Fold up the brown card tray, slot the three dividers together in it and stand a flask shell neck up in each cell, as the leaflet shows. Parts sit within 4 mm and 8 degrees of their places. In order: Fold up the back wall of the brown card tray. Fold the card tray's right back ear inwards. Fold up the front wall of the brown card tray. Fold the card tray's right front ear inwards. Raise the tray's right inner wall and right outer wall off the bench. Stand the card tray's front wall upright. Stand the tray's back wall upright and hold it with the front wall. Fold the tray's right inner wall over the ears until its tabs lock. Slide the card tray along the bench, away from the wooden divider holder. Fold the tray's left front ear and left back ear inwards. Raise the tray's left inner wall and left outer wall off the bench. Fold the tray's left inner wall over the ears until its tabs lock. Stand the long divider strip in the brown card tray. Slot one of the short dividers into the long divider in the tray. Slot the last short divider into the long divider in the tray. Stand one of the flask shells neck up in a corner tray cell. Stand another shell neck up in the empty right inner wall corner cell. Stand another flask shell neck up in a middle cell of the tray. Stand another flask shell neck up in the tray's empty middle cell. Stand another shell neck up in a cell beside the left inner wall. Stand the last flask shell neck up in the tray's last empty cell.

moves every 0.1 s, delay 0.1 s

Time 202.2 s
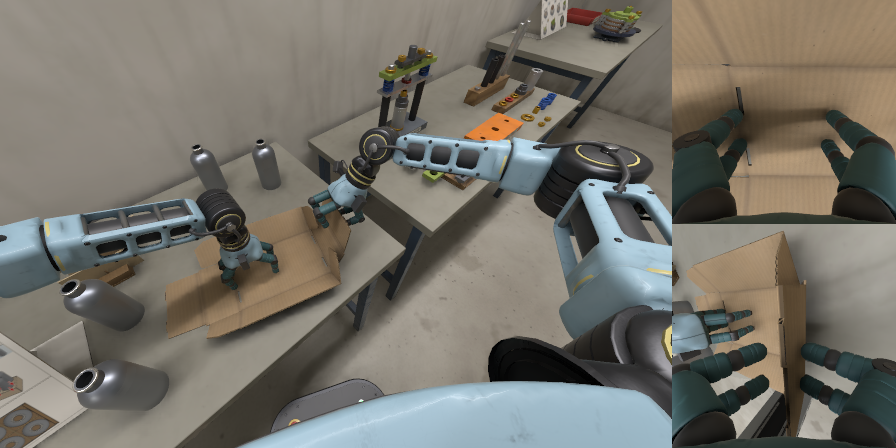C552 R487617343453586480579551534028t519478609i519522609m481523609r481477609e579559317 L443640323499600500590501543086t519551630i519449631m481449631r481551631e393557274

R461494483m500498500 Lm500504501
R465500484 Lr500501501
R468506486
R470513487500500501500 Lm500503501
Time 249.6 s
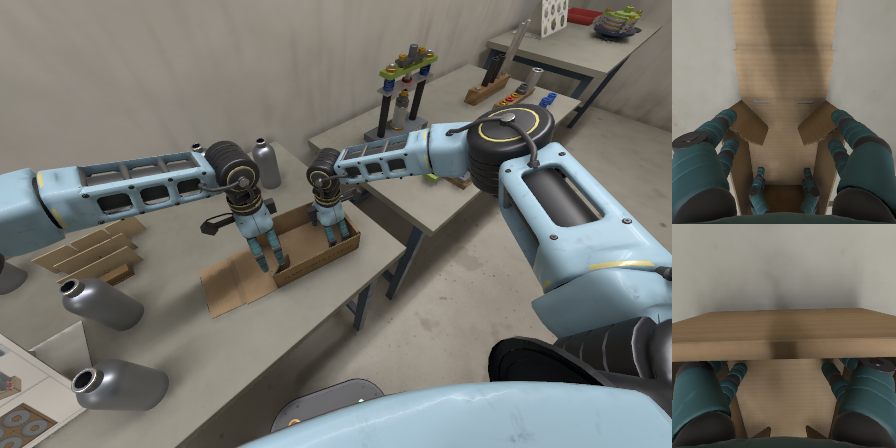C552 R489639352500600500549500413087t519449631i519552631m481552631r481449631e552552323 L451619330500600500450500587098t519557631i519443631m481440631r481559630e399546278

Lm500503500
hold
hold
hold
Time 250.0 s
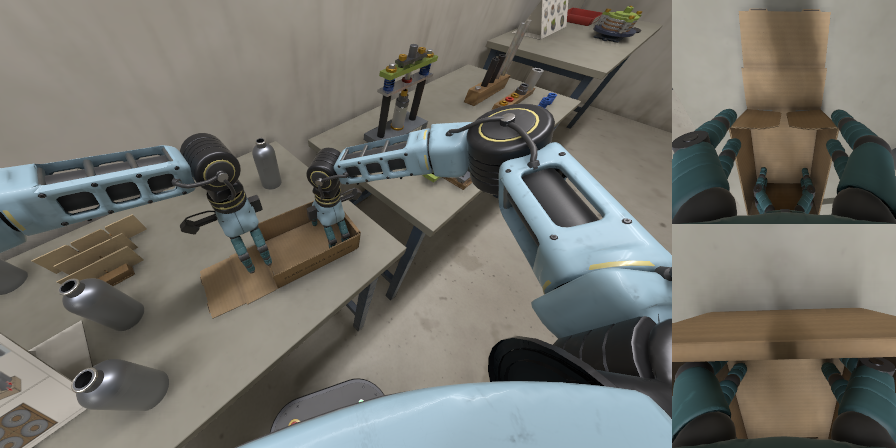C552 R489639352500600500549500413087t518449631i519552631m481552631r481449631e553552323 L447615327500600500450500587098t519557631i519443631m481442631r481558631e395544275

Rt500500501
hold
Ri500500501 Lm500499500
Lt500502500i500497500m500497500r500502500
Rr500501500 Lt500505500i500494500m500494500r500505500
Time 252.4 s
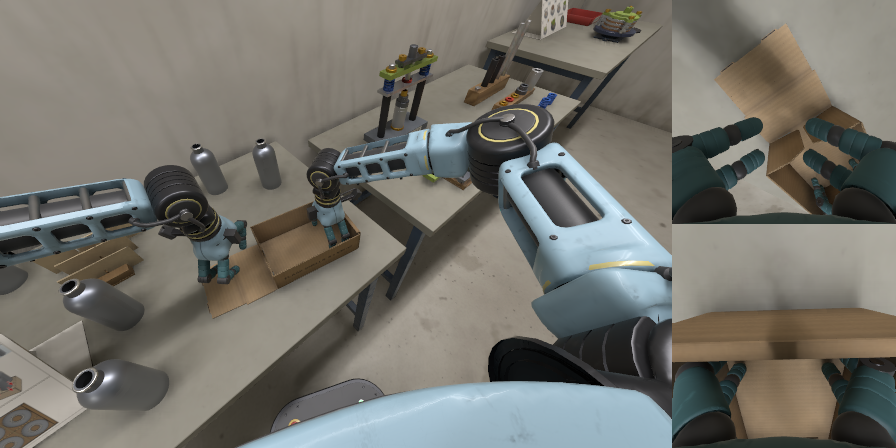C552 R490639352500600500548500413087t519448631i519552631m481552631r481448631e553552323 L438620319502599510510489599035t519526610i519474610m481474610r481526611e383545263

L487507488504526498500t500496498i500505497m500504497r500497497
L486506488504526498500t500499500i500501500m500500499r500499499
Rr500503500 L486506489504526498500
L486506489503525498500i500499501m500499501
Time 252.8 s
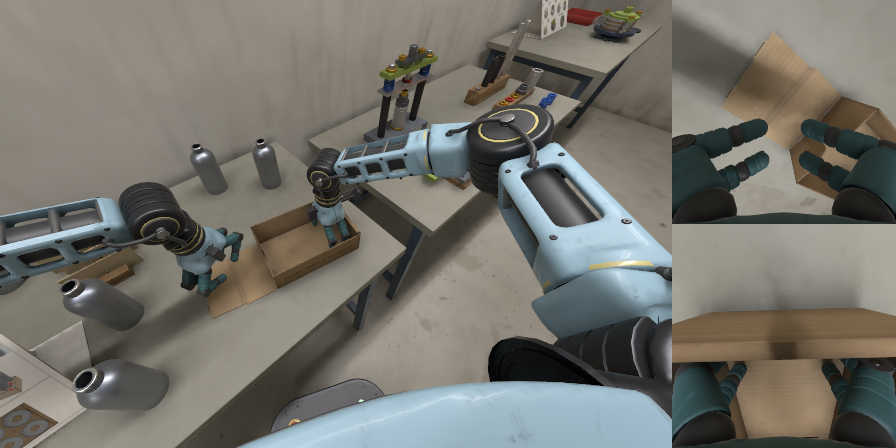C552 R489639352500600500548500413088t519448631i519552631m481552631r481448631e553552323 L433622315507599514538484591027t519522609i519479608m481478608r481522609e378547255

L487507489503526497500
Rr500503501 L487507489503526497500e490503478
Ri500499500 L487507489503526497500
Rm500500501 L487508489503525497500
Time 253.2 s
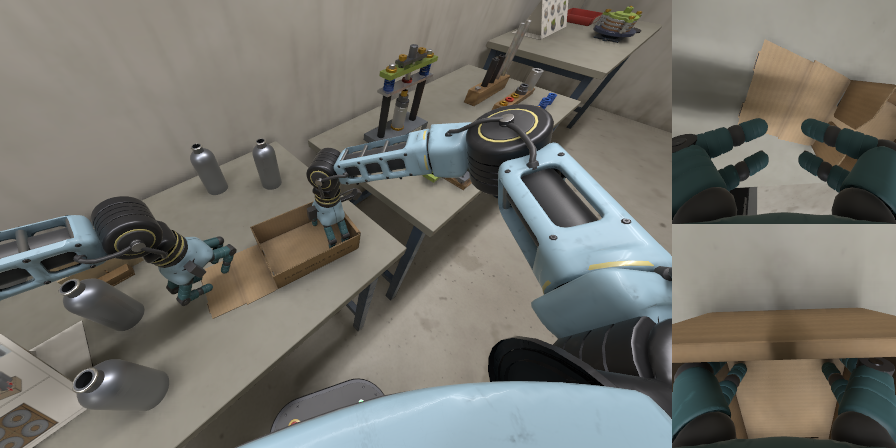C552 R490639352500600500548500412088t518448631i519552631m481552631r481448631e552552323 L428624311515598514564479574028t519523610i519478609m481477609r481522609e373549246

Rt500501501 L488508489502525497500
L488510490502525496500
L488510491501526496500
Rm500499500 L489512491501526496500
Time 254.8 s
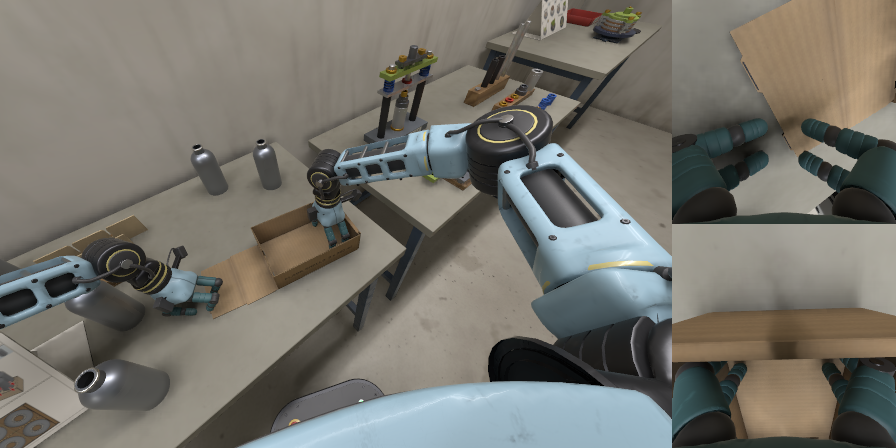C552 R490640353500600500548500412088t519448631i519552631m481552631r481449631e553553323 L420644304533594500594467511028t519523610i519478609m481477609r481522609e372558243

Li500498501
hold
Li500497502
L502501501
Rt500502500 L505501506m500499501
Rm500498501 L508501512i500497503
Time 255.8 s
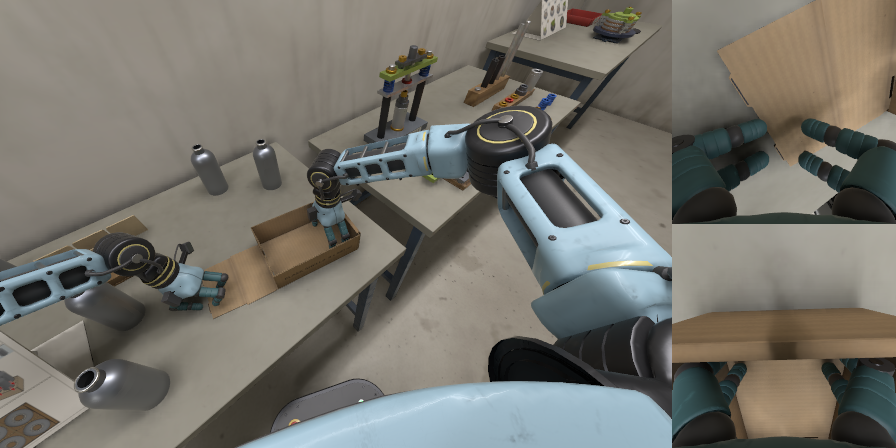C552 R490640353500600500548500412087t519449631i519552631m481552631r481448631e552553324 L422644307532595500594468511030t519523610i519477608m481478609r481522609e373558247

Rt500501501 L504497504507500490500i500498504
L503497503514501491500i500499503m500500499
L503496503520501494500i500500503
L503496502525501497500i500502502
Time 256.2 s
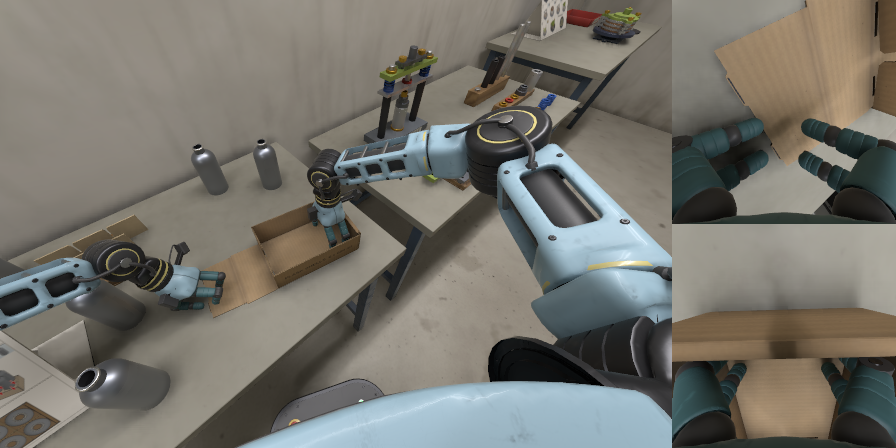C552 R490640353500600500548500412087t519449631i519551631m481551631r481448631e553553324 L423643308541591509591458508032t519523610i519474610m481477610r481522609e372559243

L504495503525498500500i500503501
L504494504524494501500i500505499
L505495504517494501500i500506498
Rt499501500 L505496503i500507498
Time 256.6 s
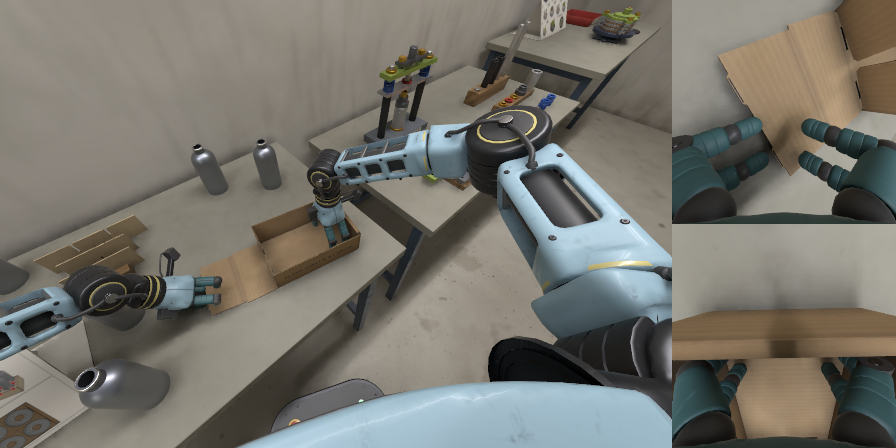C552 R490640353500600500548500412087t519449631i519551631m481551631r481448631e553553324 L423642309540585534591458500033t519523610i519473612m481478609r481522609e370559232

Li500507497
Rm500499500 Li500507497
Li500508497
Rt499500500r500504500
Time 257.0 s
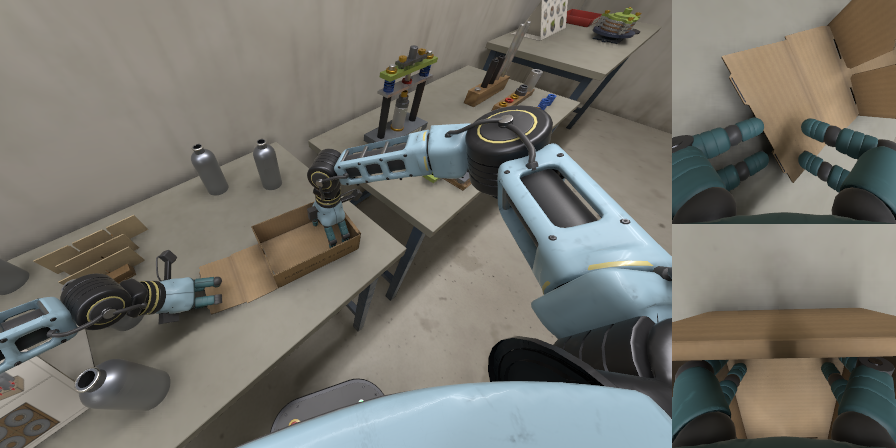C552 R490640353500600500548500412087t519449631i519552631m481551631r481448631e553553324 L424641309539583539591458500032t519523610i519475610m481477609r481522609e369559229

Ri500498500 Li500508497
hold
Rm500499501r500504501 L504500502501498501500
L504500504503492502500i500507498
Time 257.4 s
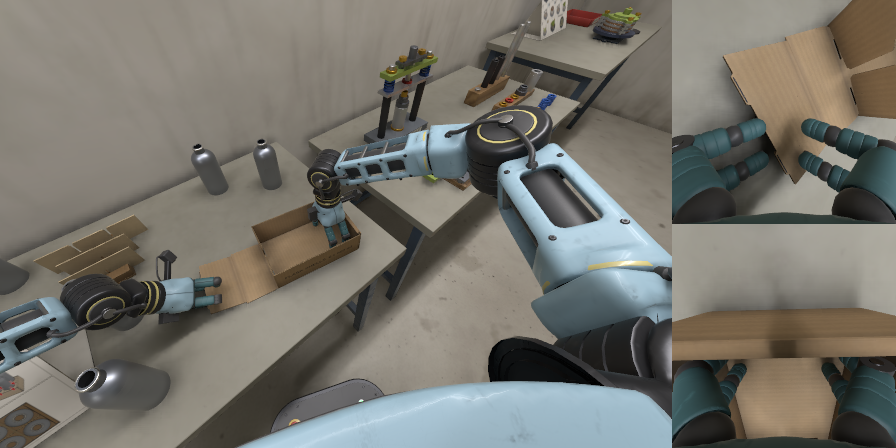C552 R490640353501600500548500412087t518449631i519552631m481551631r481448631e553553324 L424641309539583539591458500030t519523610i519477609m481477609r481522609e369559229

L505500505504486503500i500507499
L506500506505481503500
L507499507505479503500
Rt500500501 L507499507504479503500i500504500
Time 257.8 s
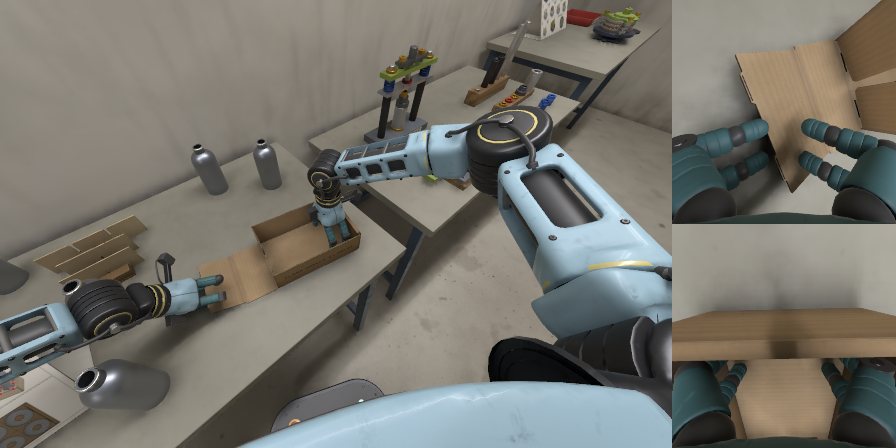C552 R490640353500600500548500412087t518449631i519552631m481551631r481448631e553553324 L424641310529583548591460513027t519523610i519479608m481477609r481522609e369560228

L506499508503478503500
L506499508502478502500e503508514
Ri500499501r500504501 L505499509501478501500e504509516
Rm500500501 L505498509501479500500
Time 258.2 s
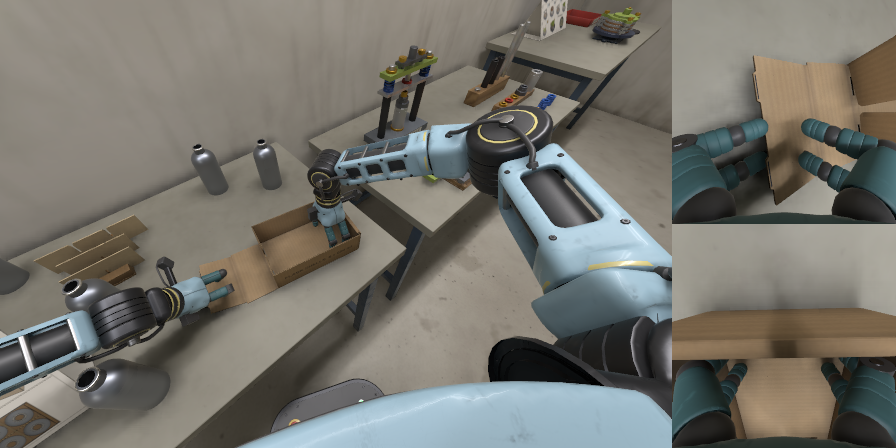C552 R490640353500600500548500412087t519448631i519551631m481551631r481449631e553553324 L424641312514582556586462534028t519523610i519478609m481477609r481522609e370563230

L504499508500480500500i500504499
Rr500503501 L503499508500480500500
L502500507500479499500
L500499505499478497500
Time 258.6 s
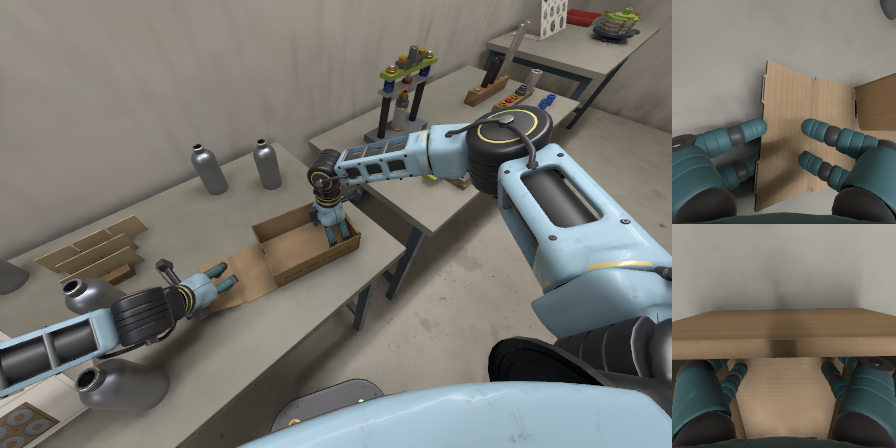C552 R490640353500600500548500412087t519449631i519551631m481551631r481449631e553553324 L424641314501582557576462553029t519523610i519477609m481477609r481522609e371566234

L498499504498476495500
L496499503498475494500m500501500
Rt499500500r500502501 L495498502498475494500i500503500
L494498501498475494500i500501500
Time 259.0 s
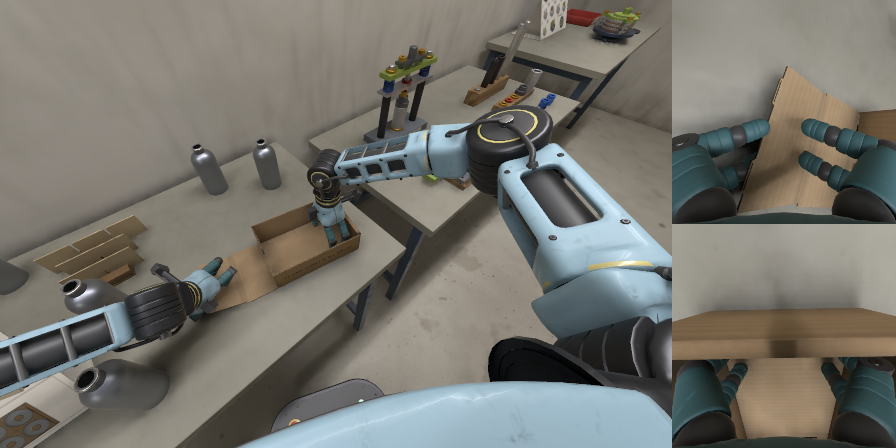C552 R490640353500600500548500412087t519449632i519551631m481551631r481449631e553553324 L422640315491583555558459571026t519523610i519481608m481477609r481522609e373569238

L495497501497478491500
Rr500502500 L496496501497484485500i500497501m500501500e497495494
Rt500500499 L498494501498491479500i500496501e493488484
L500493501499496475500
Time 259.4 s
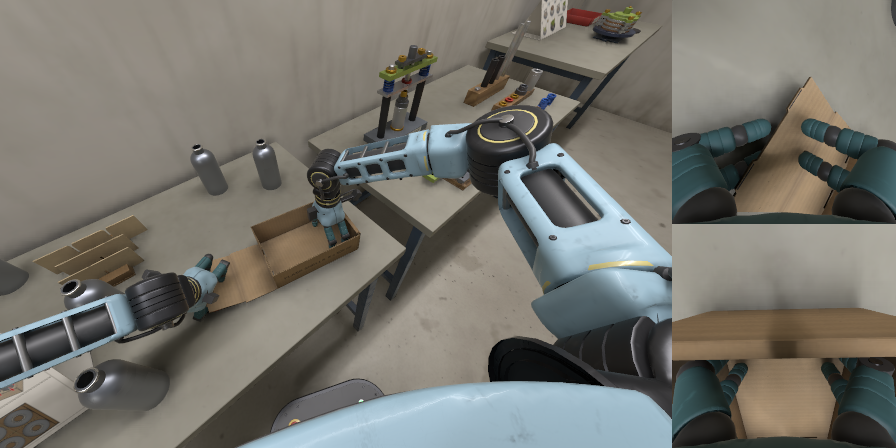C552 R489640353500600500548500412087t518449631i519552631m481551631r481449631e552553324 L420640314489586550535456583026t519523610i519480609m481477609r481522609e373570239

Rr500501500 L504490503499502474500i500498500
L510484506500512475500m500501499
Rm500501500r500501501 L513481509501516480500
Ri500499500 L510485507502513487500
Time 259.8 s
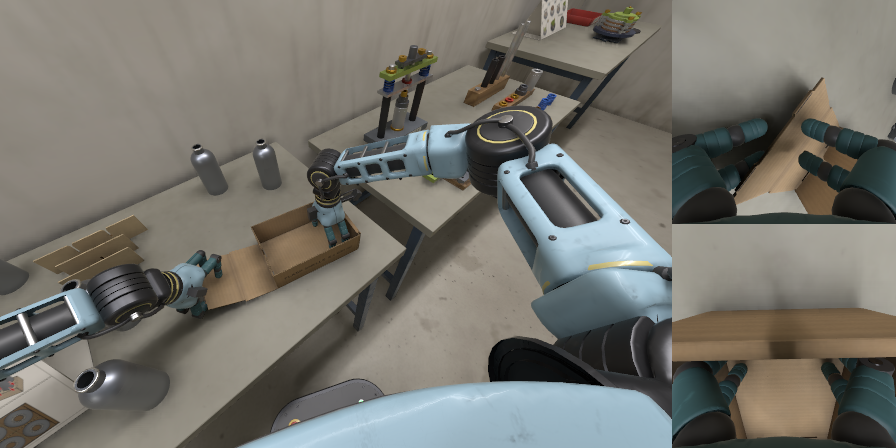C552 R490640353500600499548500412087t518448630i519552631m481551631r481449631e552553324 L422636315515586549525449582029t519523610i519478609m481477609r481522609e371565232

Rt500500501 L506491505
hold
Rr500501501 L502499501500501499500
hold
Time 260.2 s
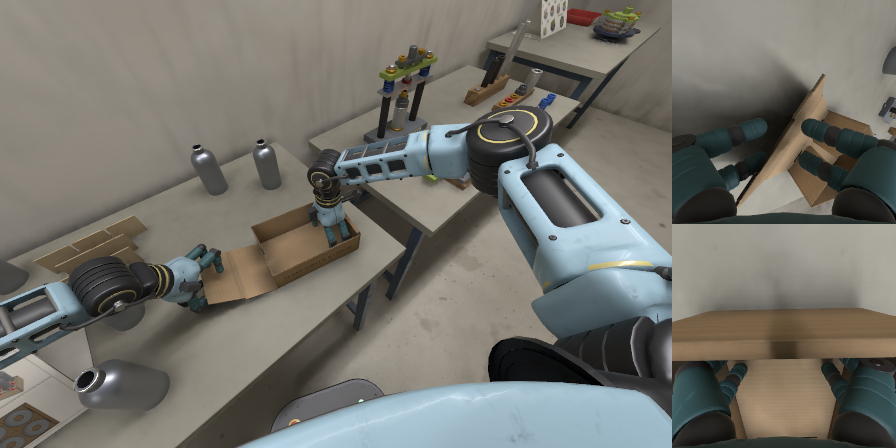C552 R490640353500600500548500412087t518448631i519551631m481551631r481449631e553553324 L424633317526584548528446579029t519523610i519478609m481477609r481522609e370563230

hold
Rt501500500r500500501 L508495502501507502500
L515490504502514504500
L522486506503520505500
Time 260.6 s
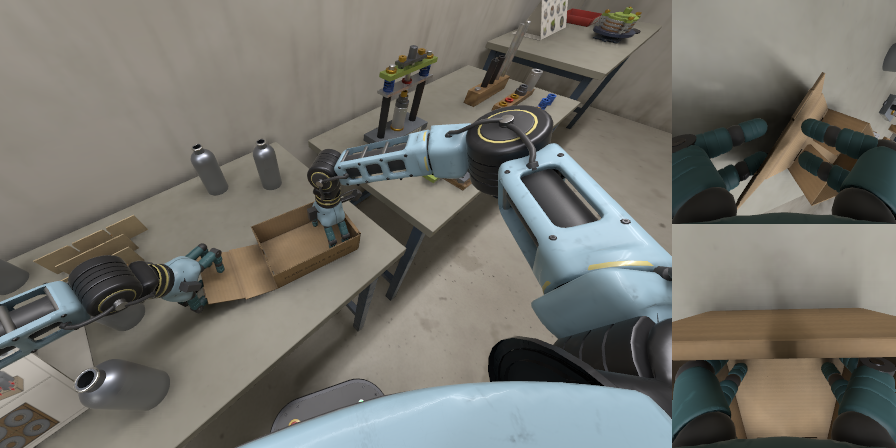C552 R490640353500600500548500412087t518448631i519552631m481551631r481449631e553553324 L425633317527583548531445578029t519523610i519478609m481477609r481522609e370563230

Ri500499501 L525484507503523505500
L528479512501528504500
L531474517500533503500
Rr500499500 L536470522499533503500
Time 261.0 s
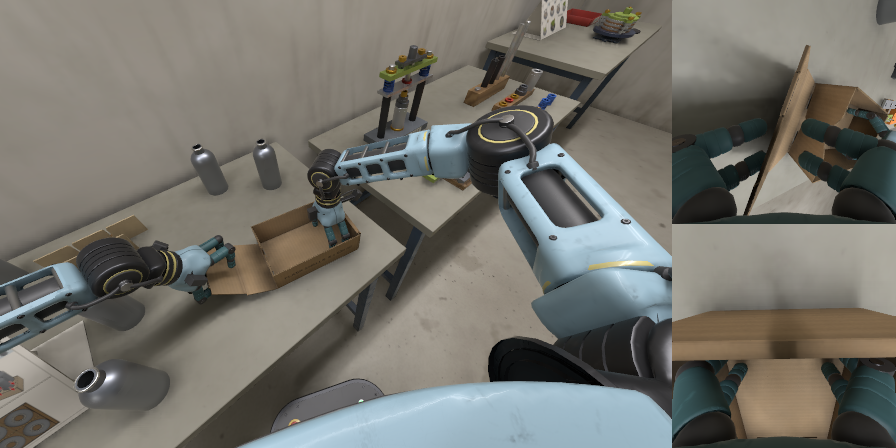C552 R490640353500600500548500412087t519448631i519552631m481551631r481449631e553553324 L433627319535584541554446565029t519523610i519478609m481477609r481522609e371563235

L539470524498529502500e516493547
L541474525498521502500e520492549
Rt499500500 L541478524498514502500
L541484524
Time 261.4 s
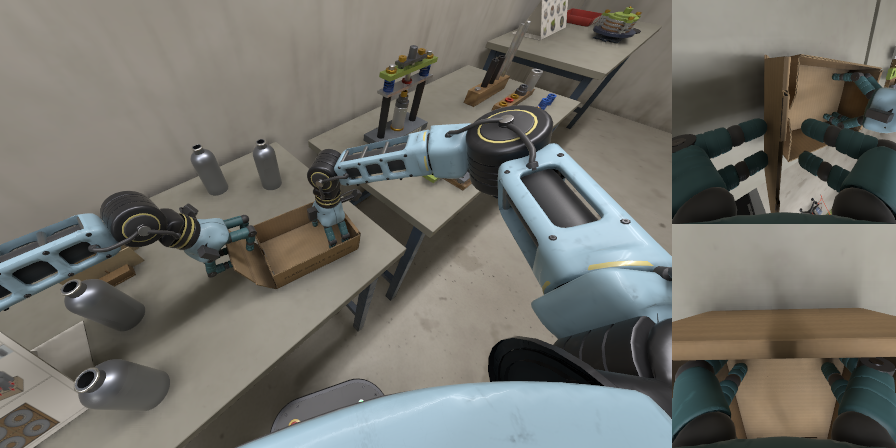C552 R490640353500600500548500412087t519448631i519552631m481551631r481449631e553553324 L445618326543586527572449546029t519523610i519478609m481477609r481522609e375561249

L539489522
L536495520
L533500519
Rr500498500 L531507518
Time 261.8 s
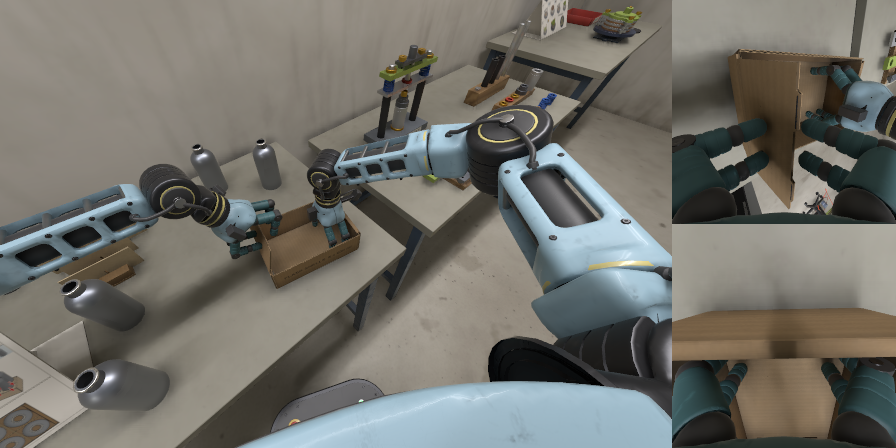C552 R490640352500600500548500412087t518448631i519552631m481551631r481449631e552552323 L457615333544587524575450543029t519523610i519477609m481477609r481522609e382560262

L528513516
Rt500501500m500502501 L521513511m500501500
hold
Lm500499501
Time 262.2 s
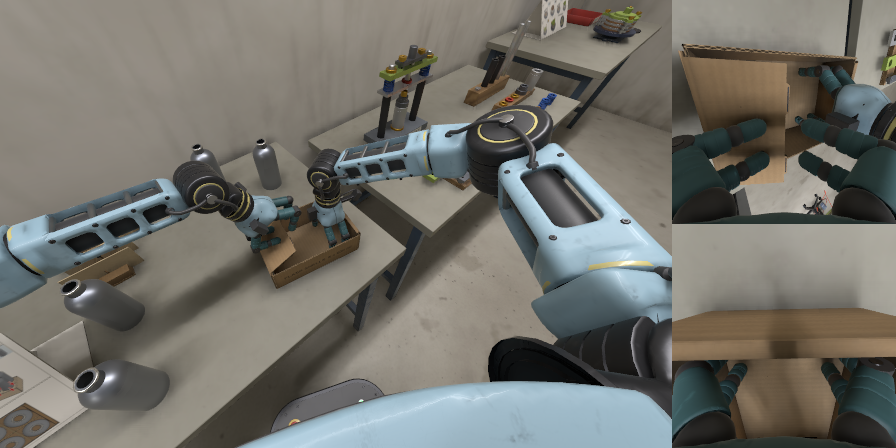C552 R489640352500600500548500412087t518448631i519552631m481551631r481449631e552552323 L466618338544587525575450543029t519523610i519477609m481478609r481522609e389562269

L501501501i500501501
hold
Rm500502500
Rr500497500 L493493498t500509506i500489508m500488508r500510507
L481479492500501500500t500513509i500481512m500480512r500514510
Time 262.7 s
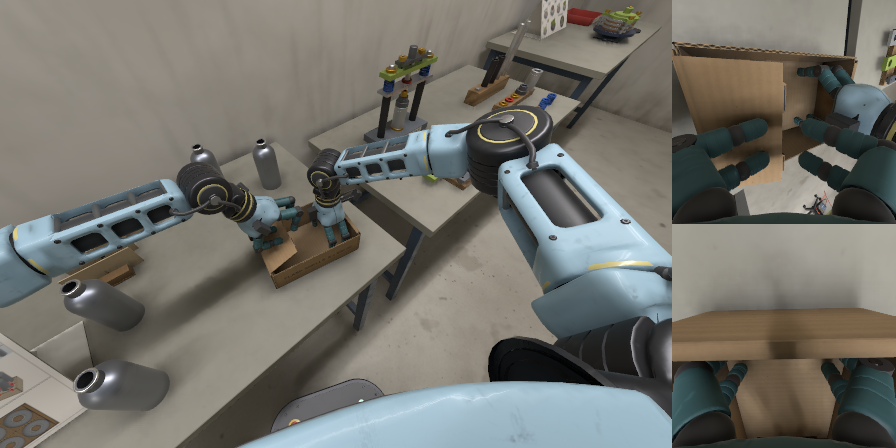C552 R490640352500600499548500412087t518448631i519552631m481551632r481449631e552553323 L466618338544586525575450543028t519523610i519478609m481478609r481522609e390562270

L466469483t500512508i500479512m500478512
L454467475t500507504i500483507m500482507
L451474473i500489503m500494502
L455484475499501501500i500496501m500504498
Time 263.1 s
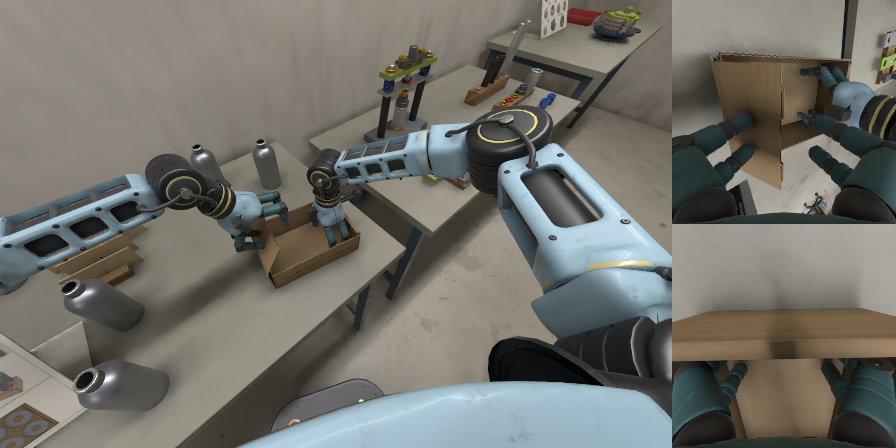C552 R489640352500600500548500412087t518448631i519552631m481551631r481449631e552552323 L457610334544586525575449543061t519536619i519459621m481458621r481535619e383559263

L462492478i500505498m500507497r500501500
L466496481498500502500i500507497
Ri500499500 L467498482498500502500i500507497
Rm500502499r500496500 L467500481498500502500
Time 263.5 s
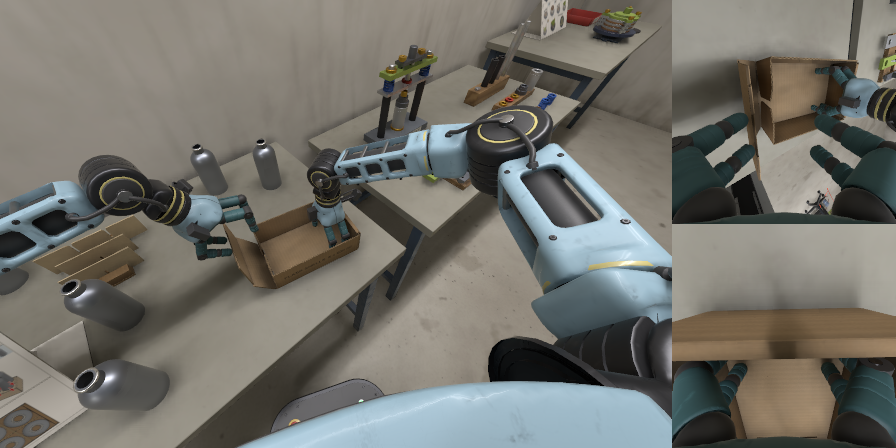C552 R490640352500600500548500412087t518448631i519551631m481551631r481449631e552553323 L444606326543587525575450543061t519536619i519459621m481462619r481536619e375557251

Rt501502501 L466502481498500503500
L466503481498500503500
Rm500503500 L467506482498500503500e492494474
L469511483e494498475
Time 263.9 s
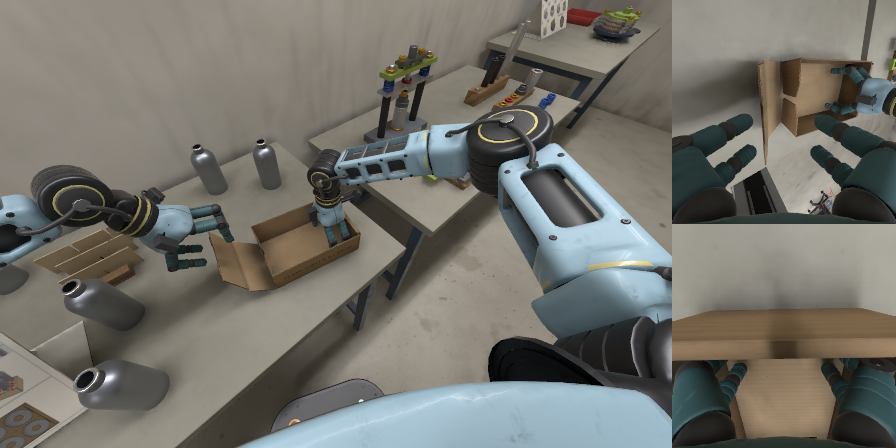C552 R490640353500600500549500413087t519448631i519551631m481551631r481448631e553552324 L433606320541588524577453544058t519536619i519463619m481463619r481536619e371556241

L471516484498501502500e494499475
Ri500499501 L472520484
Rt500502500r500499500 L476527487499500500500
Rr500500501 L483539491501500498500
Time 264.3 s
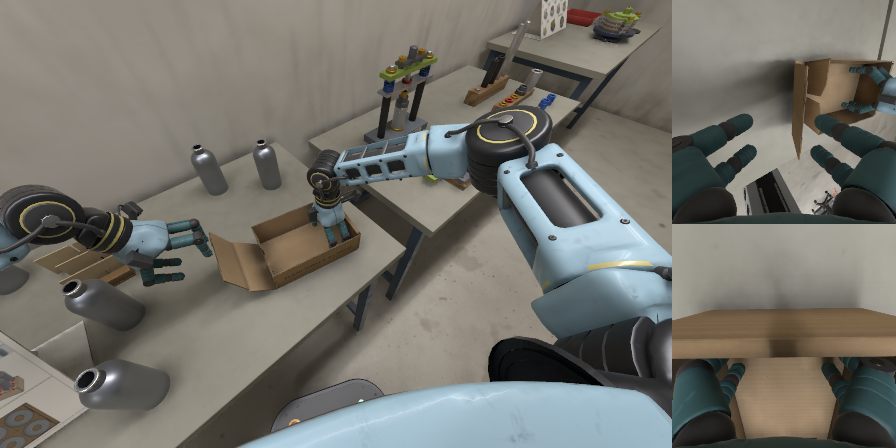C552 R490640353500600500549500413087t519448631i519552631m481552631r481446631e552553324 L422610314539589522578455544057t519536619i519463619m481463619r481536619e369556233

Rr500501500 L496541497503500494500
L509532505506500491500
Rm500502501 L521516512507500488500
Rt499501501r500502500 L531501517508500487500
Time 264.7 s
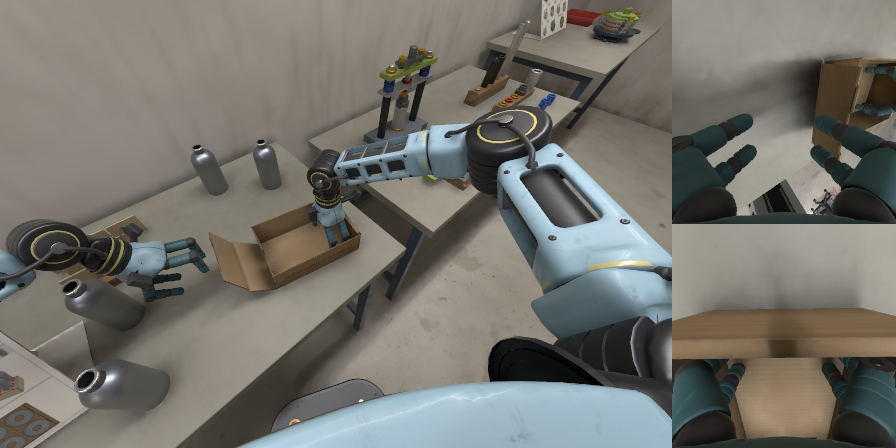C552 R490640353500600500549500413087t519449631i519552631m481552631r481446631e553553324 L419622312544586524575450543057t519536619i519463619m481463619r481536619e369559229

Ri500498501 L537493520507499487500
L540491522507499488500
L542494523506499489500
L543498524505500491500e508509528
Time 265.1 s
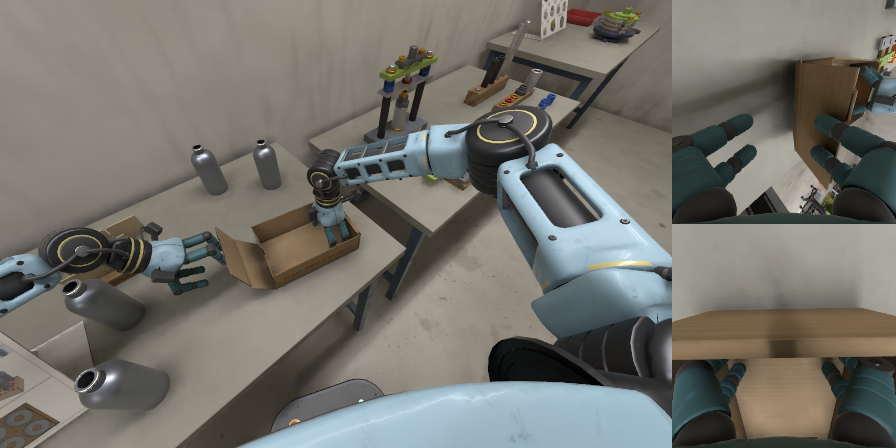C552 R490640353500600500548500412087t518448631i519552631m481552631r481447631e552553324 L430622318555577531567436538057t519537619i519463619m481463619r481536619e370562233

L543501524504500494500
L542504524
L540508522
L538514521
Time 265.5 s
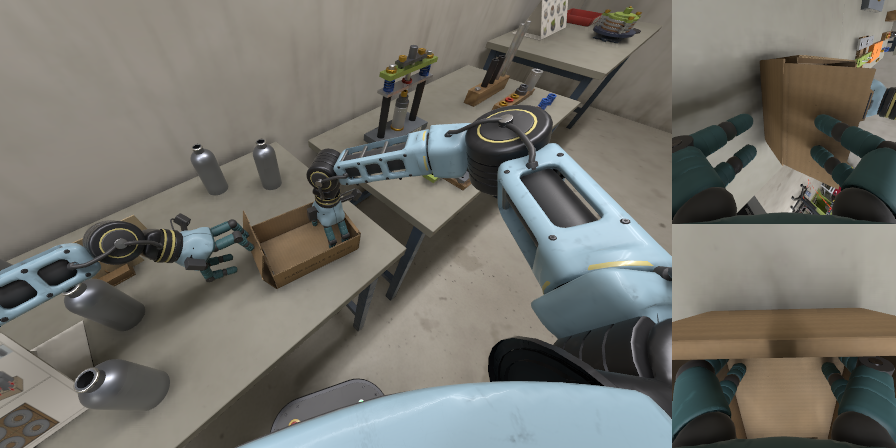C552 R490640353500600500548500412087t518449631i519552631m481552631r481448631e552552324 L443621326562571535562429535057t519536619i519463619m481463619r481536619e373565242

Rt500501500 L532516517498500503500
Ri500498500 L522514511495500509500
L513511506492500515500
L508509504490500519500
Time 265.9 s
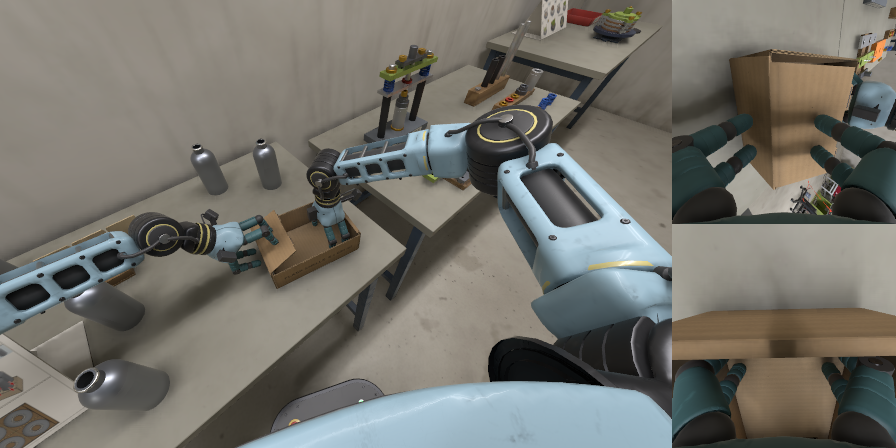C552 R490640353500600500548500412087t518449631i519552631m481552631r481448631e552552323 L454625332560573533563431536057t519536619i519463619m481463619r481536619e378567253

L505508503489500521500
L504508504488500522500
Ri500497501 L504509503488500522500e526483535
L503509503488500522500e529486534
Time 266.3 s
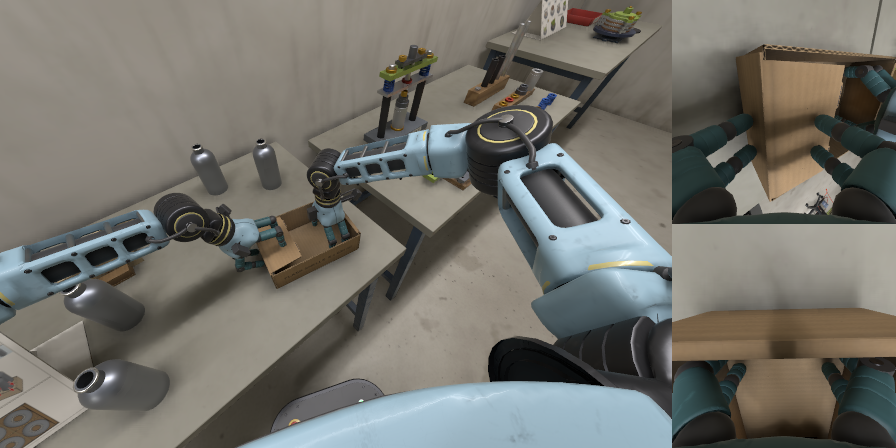C552 R490640352500600500548500412087t518449631i519552631m481552631r481448631e552553323 L455628332543587524576450543057t519537619i519463619m481463619r481536619e383563262

Rm500501500r500502501 L503509502488500522500e531488532
L503509502488500522500e534491531
L502510501489500521500e535493529
Rt500501501 L502510501489500521500e538495528
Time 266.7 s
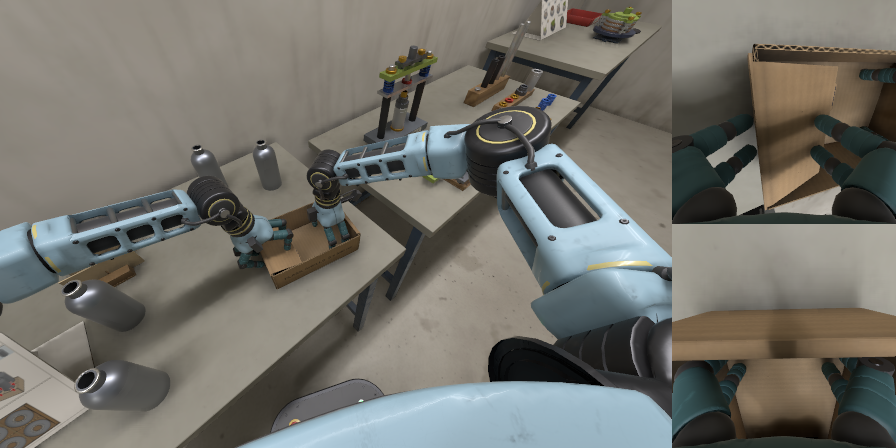C552 R490640352500600500548500412087t518448631i519552631m481552631r481448631e552553323 L455632333522597512584475548057t519537619i519463619m481463619r481536619e393560273

L501508501491500518500e531496521
Rr500503500 L501506500t500501501r500501501e523499515
L501503500497500506500e511500507
hold
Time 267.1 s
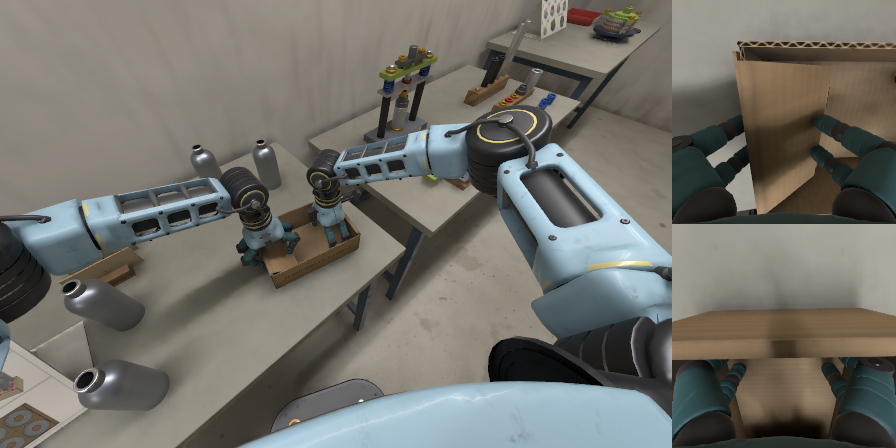C552 R489640352500600500548500412087t518448631i519552631m481552631r481447631e552552323 L455634333502600501587497549058t519537619i519463619m481463619r481536619e402558280

hold
hold
L497506499i500508494m500508494
Ri500497500 L494511497
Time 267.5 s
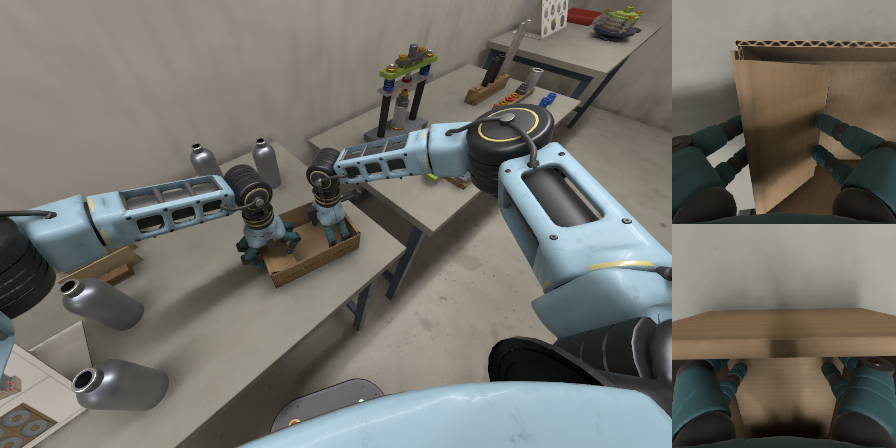C552 R489639352500600500548500412087t518448631i519552631m481552631r481449631e552552323 L455634332500600500587500549058t519537620i519463619m481463619r481537619e403557281

L493512497i500507494m500507494
L495510497t500495499i500504500m500504500r500492498
Rt501502500 L497507498
Ri500497501r500501501 L497506499t500494498i500503501m500503501r500492498
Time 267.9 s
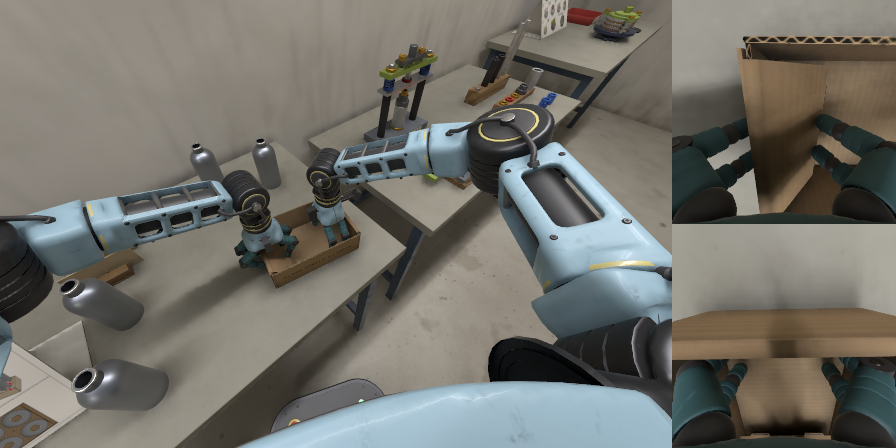C552 R489639352500600500548500412087t518448631i519552631m481552631r481449631e552552323 L454636332501600500587499549050t519537619i519471613m481471613r481536619e402558280

L497505499
L497505499i500502499m500502499r500496498
L496504498t500498499i500502499m500502499r500496498
L496504498t500498499i500502499m500502499
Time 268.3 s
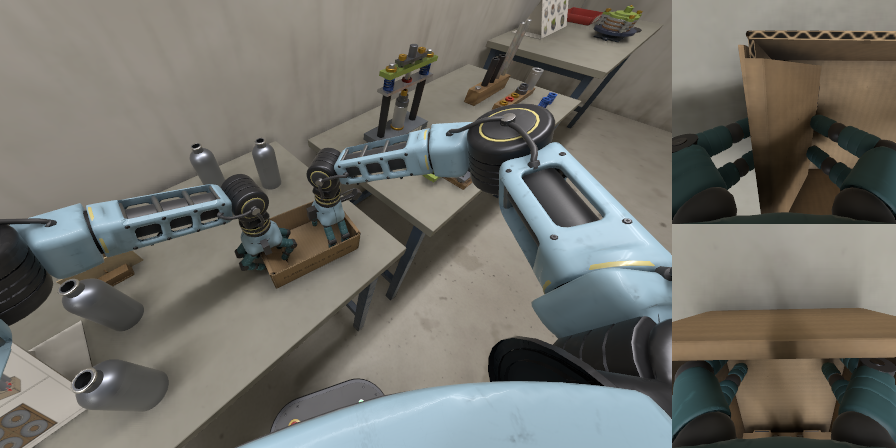C552 R489639352500600500548500413087t519448631i519552631m481552631r481449631e552552323 L453638331500600500587500549042t519532618i519473614m481474614r481531618e402559279

Rr500500501 L496503498r500496498
Rt500501500 L496503498t500498498i500501498m500501498
L496503498
L496503498i500501498m500501498
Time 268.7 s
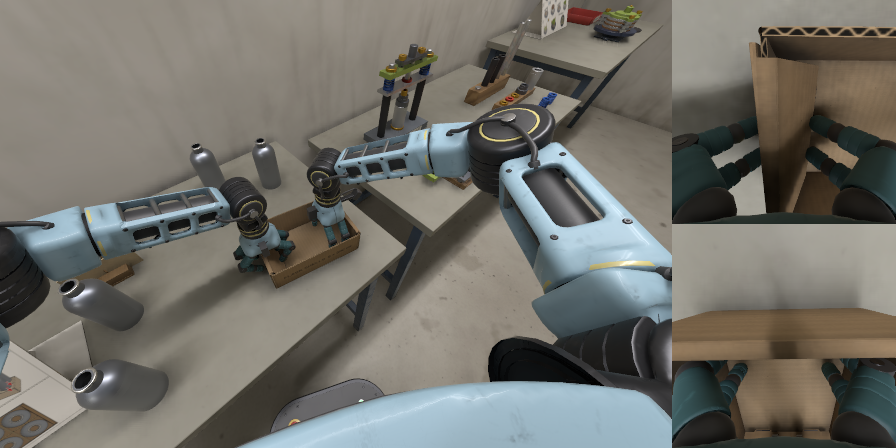C552 R489639352500600500548500413087t519449631i519552631m481552631r481449631e553552323 L452639330500600500587500549039t519531617i519475613m481475613r481530616e401559279

L497503499t500498499i500502499r500496498
L498503499t500498499i500502499m500502499r500495497
Rr500499500 Lt500497498i500502499m500502499r500495497
Rt499501501 Lt500497498i500502498m500503498r500494496
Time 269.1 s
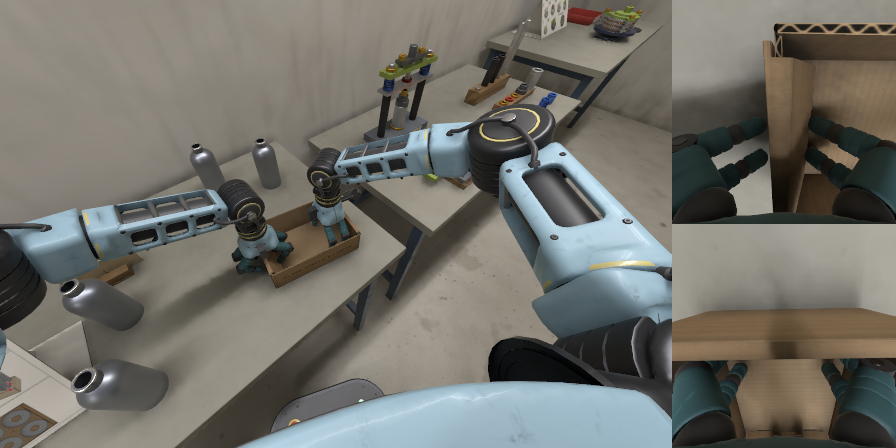C552 R489639352500600500548500413087t519449631i519552631m481551631r481449631e553552323 L451640330500600500587500549036t519529615i519477612m481477611r481528615e400560278

Ri500497502 Lt500494495i500504496m500504496r500492494
Lt500494495i500504496m500504496r500491494
Li500504497m500504497
Lt500496497i500504497m500504497r500492495
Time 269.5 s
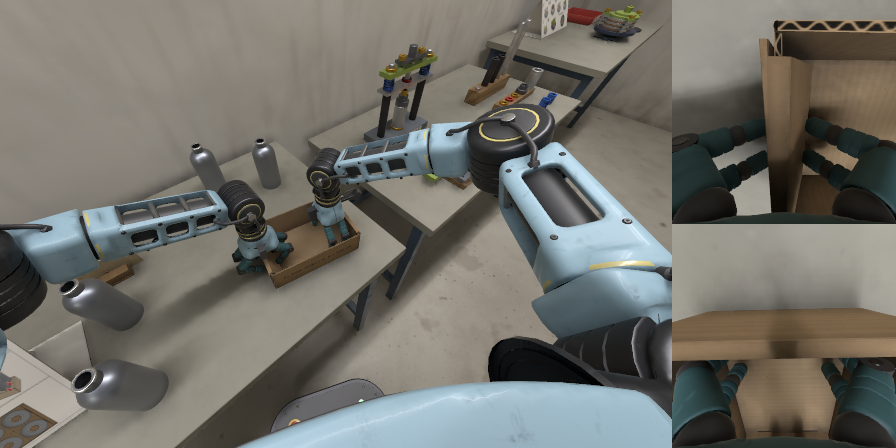C552 R489639352500600500548500412086t519449631i519551631m481551631r481449631e552552323 L451640330500600500587500549028t519525611i519480608m481480608r481525612e400560278

Rt499500500i500497501 L499500500502500496500t500494496i500507497m500507497r500490493
L499499500504500492500t500493496i500507497m500507497r500488493
Rr500499500 L499498500506500489500t500493497i500507497m500507497
L499498500507500489500i500506497m500506497r500489495
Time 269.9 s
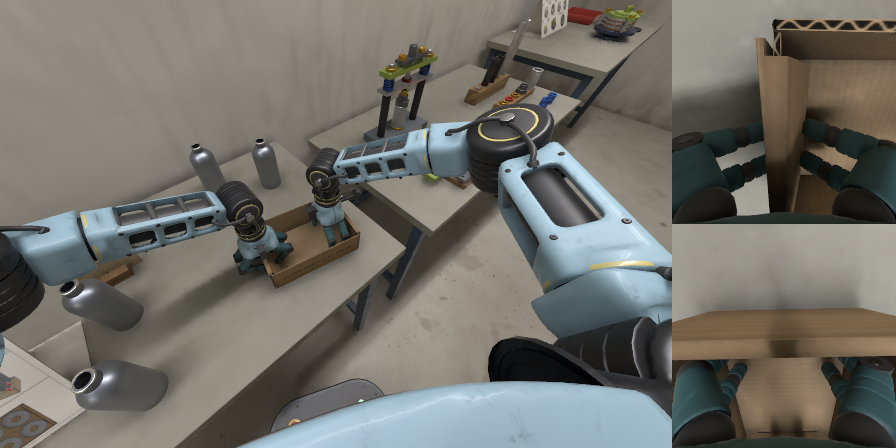C552 R489639352500600500548500412087t518449631i519551631m481551631r481449631e552552323 L451641330503600502587497549020t519522609i519485606m481485606r481522609e399560277

L499498500505500491500t500494498i500507496m500507496
Li500507495m500507495r500489494
Li500507495r500490495
Li500507495m500506495
